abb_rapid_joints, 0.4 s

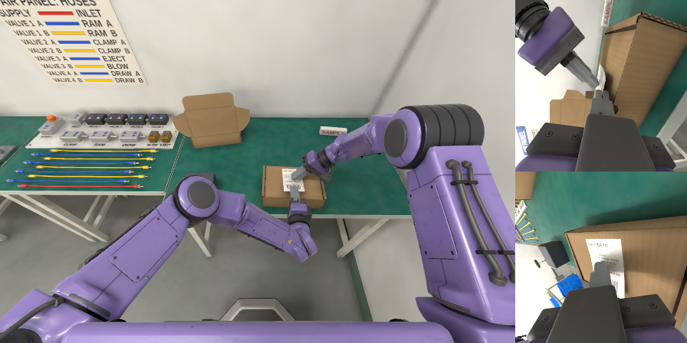R joints 115 0 -5 77 -139 65 120, 578 -143 91, 3 64 -76, -4 -76 -65, 0. L joints 79 -18 48 77 -135 -108 75, 516 -134 82, 98 -5 -19, -19 1 -98, 0. Torso joints 769. Base. Head 0 52. Camera 125 0 698, 62 0 -79, 0 -100 0
T_ROB_R: MoveAbsJ [114.5,0.2,-4.8,77.3,-138.8,64.5,120.2], vmax, fine, tool0;
T_ROB_R: g_MoveTo 0.0;
T_ROB_L: MoveAbsJ [79.2,-18.1,48.3,77.4,-135.4,-107.9,74.6], vmax, fine, tool0;
T_ROB_L: g_MoveTo 0.3;
Set_torso [768.9];
Set_base [0.0,0.0,0.0];
Set_head [-0.1,51.9];

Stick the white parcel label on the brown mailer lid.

T_ROB_R: MoveAbsJ [113.6,1.4,-3.5,78.5,-138.5,62.4,119.3], vmax, fine, tool0;
T_ROB_R: g_MoveTo 0.1;
T_ROB_L: MoveAbsJ [79.0,-18.2,48.1,77.1,-135.5,-107.6,74.5], vmax, fine, tool0;
T_ROB_L: g_MoveTo 0.0;
Set_torso [770.0];
Set_base [-0.1,0.0,0.0];
Set_head [-0.1,51.8];
